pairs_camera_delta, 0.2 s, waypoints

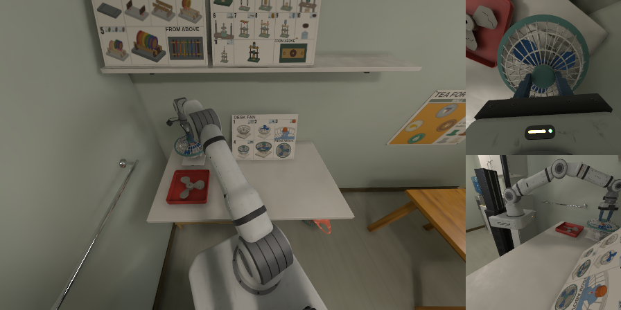R -265 -103 965, 0 69 72, -57 -59 57, 48. Base. Head -24 46. Camera 789, 0 -70 -72

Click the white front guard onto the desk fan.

position x=+0 y=-1 z=-1 rotation rx=-0.4 ry=+0.0 rz=+0.0 grip=-10 | base forward=+0 left=+0 turn_left=+0.0 | head pan=+0.1 tilt=+0.0
